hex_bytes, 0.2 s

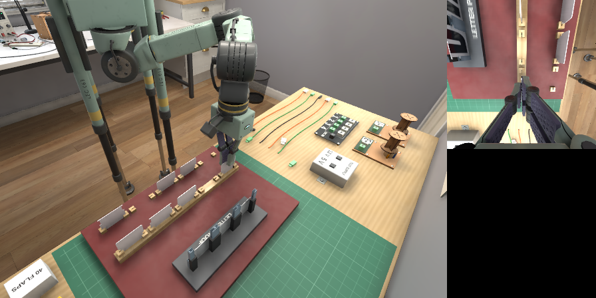R 31 408 430, 0 100 0, -73 0 68, 0. Base. Camera 487, 3 66 75, 100 -4 0

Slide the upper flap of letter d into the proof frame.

8008017D4800800800FFF800800800
